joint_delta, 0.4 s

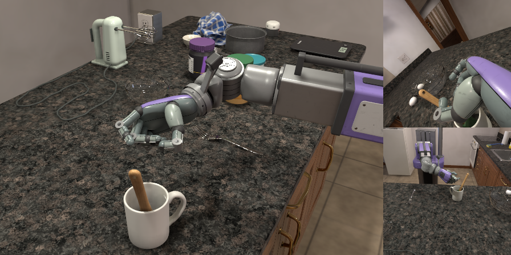R joints -11 93 90 71 -62 2, 647 334 194, -32 89 -31, 94 33 -2, 22, tips 17 20 105, 17 77 105, 6 36 86, -9 31 78, -18 33 69. Torso joints 628. Camera 333 738 555, 42 -74 -53, -87 -50 1

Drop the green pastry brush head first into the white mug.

R519526506493472521501t500500500i500501500m500500500r500500500l500500501
